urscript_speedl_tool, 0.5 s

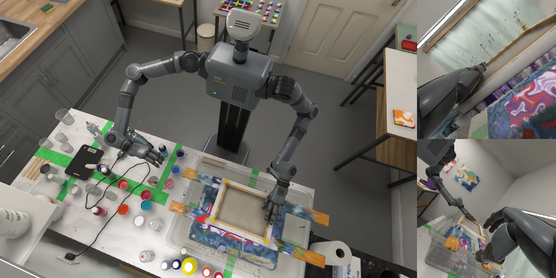R -239 999 400, 58 77 -27, 70 -63 -32, 55, tips 17 11 124, 27 82 125, 6 83 125, -16 82 121. L 332 1174 207, -16 89 -43, 32 46 83, 28, tips 58 -103 73, 33 -143 97, 6 -153 101, -22 -144 97. Base. Camera 1365, 1 89 46, 100 -1 0

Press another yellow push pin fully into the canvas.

speedl(in_tool([0.000, 0.000, 0.000, 0.00, 0.00, 0.00]), a=5) # right
rq_move(110) # right
set_thumb([0.000, 0.000, 0.000]) # right
set_index([0.000, 0.000, 0.000]) # right
set_middle([0.000, 0.000, 0.000]) # right
set_ring([0.000, 0.000, 0.000]) # right
speedl(in_tool([-0.008, 0.008, 0.011, 0.00, 0.00, 0.00]), a=5) # left
rq_move(179) # left
set_thumb([0.000, 0.000, 0.000]) # left
set_index([0.000, 0.000, 0.000]) # left
set_middle([0.000, 0.000, 0.000]) # left
set_ring([0.000, 0.000, 0.000]) # left
set_base([0.000, 0.000, -0.002])
